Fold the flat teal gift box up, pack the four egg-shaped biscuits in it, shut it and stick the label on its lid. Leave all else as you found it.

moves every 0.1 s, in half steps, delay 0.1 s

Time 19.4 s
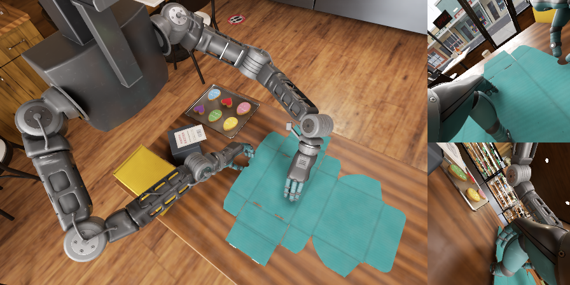C555 R496703366550587501552469580041t513518624i521574625m504574625r488575622e390658290 L538708343502600499549500587096t515512623i521394624m498388624r487393622e515657443

R512474484498496488500 Lm507516504
R517470481500496487500t487497499 Lm508517504
R520470478501496490500 Lm507517504
R521470468506494494500t488498498 Lm508518503
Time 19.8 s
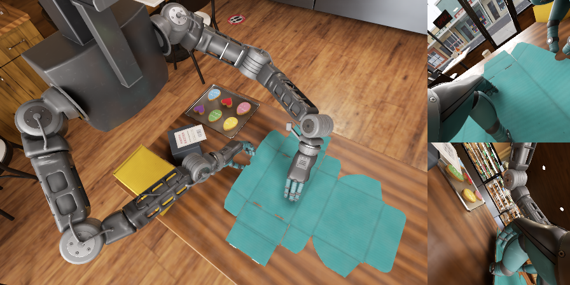C555 R498698364556583502548465580041t514518625i521574625m504574625r488575622e389655288 L538707342502600499549500587096t515512623i521394624m500390624r487393622e515657443

R521476459509494495500 Lm508519503
R516486466507496496500t489496499 Lm508519503
Rt492492500 Lm507518503
Rt496493500 Lm505516503
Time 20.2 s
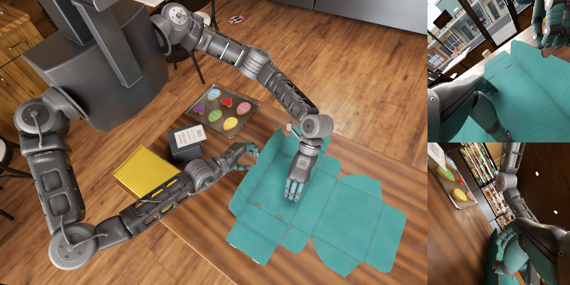C555 R501693358558581508545460580039t508521623i521574625m504574625r488575622e391646283 L538707342502600499549500587096t515512623i521394624m505395625r487393622e515657443

Rt498494500
Rt499495501 Lm503512503
R500500496500498500500t500497501 Lm502510503
R506498485503498501500t501498500 Lm502508504
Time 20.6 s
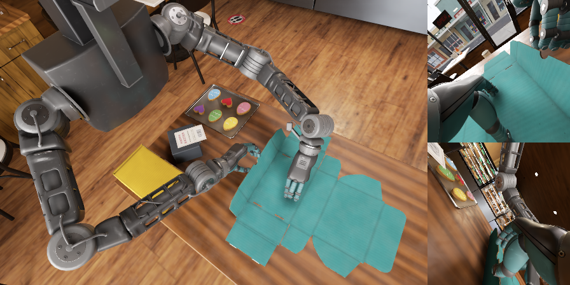C555 R501693358558581508545460580043t509517624i521574625m504574625r488575622e391645283 L538707342502600499550500587096t516512623i521394624m508400625r487393622e515657443

R512496480505496502500t501499500 Lm502506503
R513496474507496501500t500499500 Lm502505503
R517496477506498499500t499500500 Lm501504503
R518496465504500500500e575352512 Lm501503503
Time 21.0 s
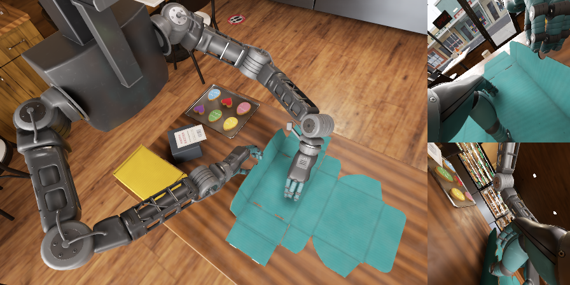C555 R503693354557581513543457579041t516518625i521574625m504574625r488575622e401625280 L538707342502600499550500587096t516512623i521394624m508399626r487393622e515657443

R518498454509500504500e573360529 Lm500502502
R523498442515500510500t495498500e563396536 Lm500501502
R525504438517498518500t493497500e552436537 Lm499501502
R529506436519498526500t492496500e548460538 Lm499500502
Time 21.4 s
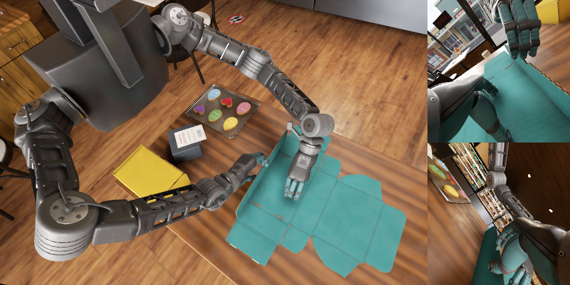C555 R508693346553582520545452576038t518521624i521574625m504574625r488575622e414604286 L538707343502600499550500587096t516512623i521394624m507398626r487393622e515657444

R533516443517498527500e548488538 Lm499499502
R535524456515500524500t492495500e545508537 Lm498499502
R527526474510500518500e532522526 Lm498498501
R516524484t492494500e515528510 Lm497497501
